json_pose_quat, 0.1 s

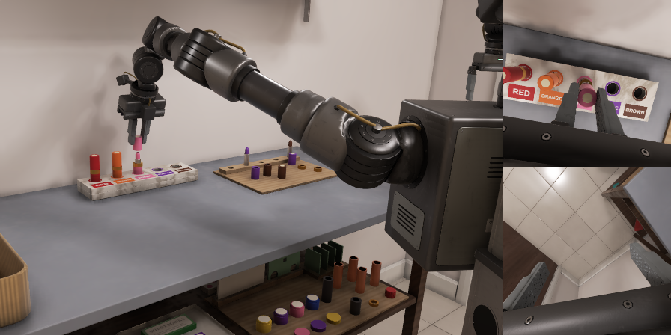R 571 -311 263, 0 0 -100, 0 100 0, 110. L 593 674 128, 26 14 -96, 47 -88 0, 23. Base. Camera -761 623 460, 94 -18 -29, -17 -98 5
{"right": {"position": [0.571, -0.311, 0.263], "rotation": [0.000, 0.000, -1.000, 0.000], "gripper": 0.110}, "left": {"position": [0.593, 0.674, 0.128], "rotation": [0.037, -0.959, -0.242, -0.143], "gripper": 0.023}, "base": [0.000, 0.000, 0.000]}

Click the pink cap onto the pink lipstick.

{"right": {"position": [0.572, -0.311, 0.263]}, "left": {"position": [0.595, 0.675, 0.116], "rotation": [0.045, -0.955, -0.240, -0.168], "gripper": 0.000}}
